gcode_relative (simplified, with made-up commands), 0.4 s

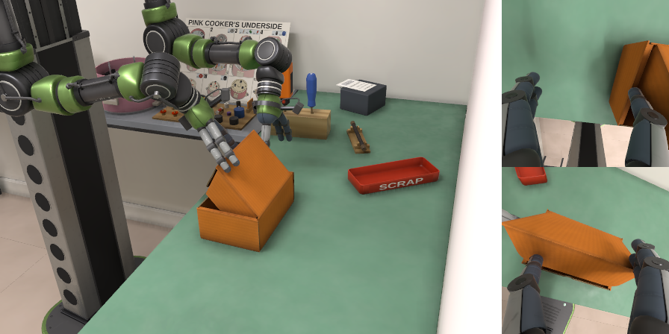R 510 -42 176, 59 12 -80, 48 -85 22, 126, tips 0 -74 146, 12 74 147, -12 74 147. L 512 151 99, 9 6 -99, 15 -99 -5, 126, tips 0 75 145, 12 -74 146, -12 -74 147. Base. Camera 1091 -875 696, -47 74 -48, 86 51 -5

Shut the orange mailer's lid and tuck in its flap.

T1 G91 G1 X-19.6 Y-1.9 Z-30.4 A-3.0 B-3.3 C-4.3 S126.1
T2 G91 G1 X-0.3 Y-0.1 Z0.2 A0.0 B0.0 C0.0 S116.0
T2 M100 (thumb) 0.0 0.5 1.4
